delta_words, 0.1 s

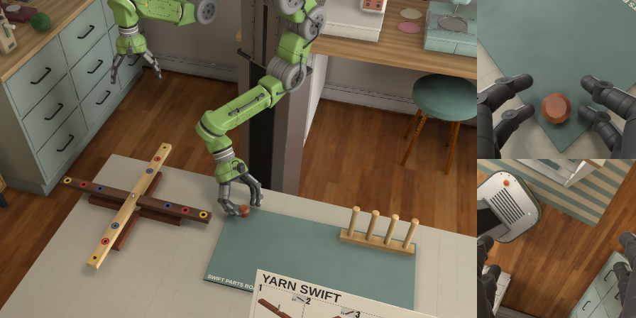R -345 926 1311, -1 100 -6, -99 -2 -17, 126, tips 18 -74 147, 18 74 147, -18 74 147, -18 -74 147. L 8 1095 893, 36 75 -55, -83 0 -55, 49, tips 19 33 146, 18 -33 146, -18 -32 146, -18 32 146. Base. Camera 1991, -1 71 71, 100 1 0

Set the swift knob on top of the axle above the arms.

R right 0 L right 2 down 7 near 2 tipaway 0 open 1t500500500i500500500m500500500r500500500
